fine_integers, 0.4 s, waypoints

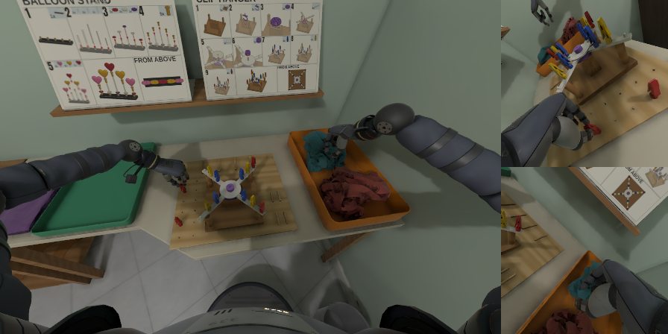R 564 -287 221, 0 0 -100, 95 32 0, 8, tips 15 31 125, 16 63 126, 6 44 74, -10 40 66, -21 39 60. L 531 290 65, 1 0 -100, -16 99 0, 1, tips 15 -34 124, 16 -57 126, 7 -43 74, -10 -40 66, -22 -40 59. Base. Head 0 49. Camera 128 0 638, 66 0 -75, 0 -100 0
56358,-28678,22084,-18371,-25470,-24,759,1519,3073,12491,1569,6299,12561,580,4365,7406,-975,3993,6580,-2141,3868,5957,53139,28958,6474,-2449,31259,-5,79,1485,-3424,12436,1602,-5692,12625,660,-4315,7408,-981,-4011,6570,-2171,-3951,5945,0,0,0,-1,8533

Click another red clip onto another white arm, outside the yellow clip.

56370,-28677,22076,-18371,-25470,-21,738,1537,3079,12493,1557,6285,12556,569,4380,7414,-977,3997,6596,-2119,3868,5960,53156,28979,7103,-2448,31264,-1,0,1592,-4718,12032,1795,-4338,12094,660,-4315,7108,-981,-4011,6270,-2053,-3950,5602,-8,-4,1,-5,8533
